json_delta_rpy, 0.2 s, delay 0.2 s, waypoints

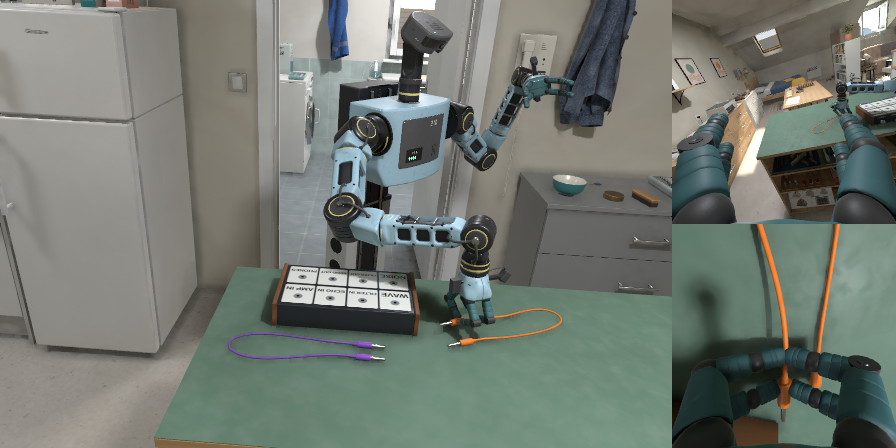R 530 -327 879, 5 0 -100, 90 -44 5, 0, tips 19 -5 108, 19 6 108, -19 11 108, -19 -11 108. L 313 347 1291, 72 -69 -7, -68 -67 -29, 112, tips 19 66 131, 19 -66 131, -19 -66 131, -19 66 131. Base. Camera 976 -1209 1534, -64 65 -41, 70 72 5

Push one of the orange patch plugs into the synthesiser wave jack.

{"right": {"position": {"x": 0.2, "y": 0.7, "z": 36.4}, "rotation": {"roll": -0.6, "pitch": -8.9, "yaw": -4.7}, "thumb": {"thumb_x": 0.0, "thumb_y": 10.8, "thumb_z": -9.9}, "index": {"index_x": 0.0, "index_y": -17.4, "index_z": -17.0}, "middle": {"middle_x": 0.0, "middle_y": -17.6, "middle_z": -15.7}, "ring": {"ring_x": 0.0, "ring_y": 17.3, "ring_z": -15.3}}, "left": {"position": {"x": -0.5, "y": -0.3, "z": -0.1}, "rotation": {"roll": 0.0, "pitch": -0.1, "yaw": 0.0}}, "base": {"forward": 0.4, "left": -0.1, "turn_left": 0.1}}
